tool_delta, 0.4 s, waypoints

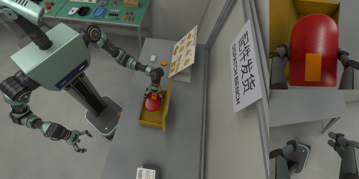R -399 937 116, 47 87 -18, -35 0 -94, 72, tips 0 -45 145, 12 44 147, -12 44 147. L 58 951 416, -9 92 -37, -98 0 21, 111, tips 0 65 146, 12 -64 147, -12 -62 147. Base. Camera 1076, -8 88 47, 100 9 0

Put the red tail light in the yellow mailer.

R500500500500500500501t500500500i500500500m500500500 L501492543499499504485t500484502i500513502m500514502 B500500500
